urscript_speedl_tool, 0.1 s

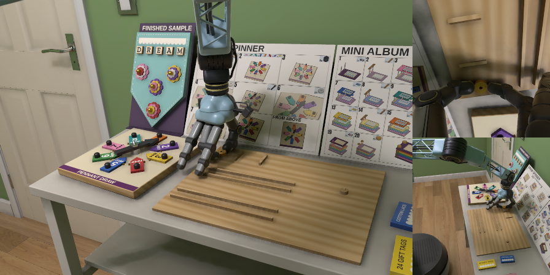R 1 483 977, -1 100 -2, -65 -2 -76, 24, tips 0 -25 158, 30 124 158, 0 22 160, -30 125 157. Camera 495, -3 40 92, 100 8 0

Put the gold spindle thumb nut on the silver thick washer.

speedl(in_tool([0.000, 0.000, 0.000, 0.00, 0.00, 0.00]), a=5)
rq_move(240)
set_thumb([0.000, 0.000, 0.000])
set_index([0.000, -0.021, 0.014])
set_middle([0.000, 0.001, -0.012])
set_ring([0.000, -0.027, 0.031])
